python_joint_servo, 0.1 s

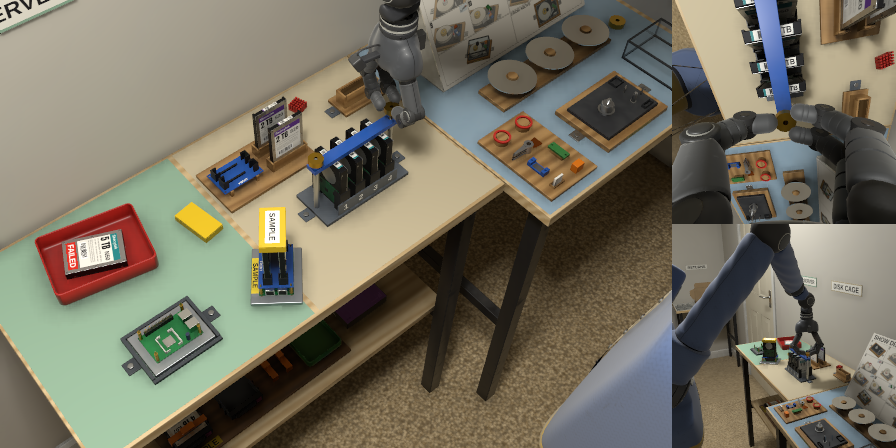R joints 143 6 -133 106 -42 42 -165, 694 49 137, 0 0 -100, 99 -14 0, 14, tips 0 -19 158, 15 17 160, -15 17 160. Torso joints 443. Camera -95 732 1170, 50 -36 -79, -58 -81 0
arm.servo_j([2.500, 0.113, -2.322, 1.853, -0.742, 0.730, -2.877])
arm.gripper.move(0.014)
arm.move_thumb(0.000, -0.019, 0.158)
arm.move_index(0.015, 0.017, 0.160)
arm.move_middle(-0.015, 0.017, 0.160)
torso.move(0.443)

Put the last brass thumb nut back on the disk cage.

arm.servo_j([2.494, 0.113, -2.323, 1.856, -0.740, 0.721, -2.875])
arm.gripper.move(0.000)
arm.move_thumb(0.000, -0.007, 0.152)
arm.move_index(0.015, 0.003, 0.151)
arm.move_middle(-0.015, 0.004, 0.152)
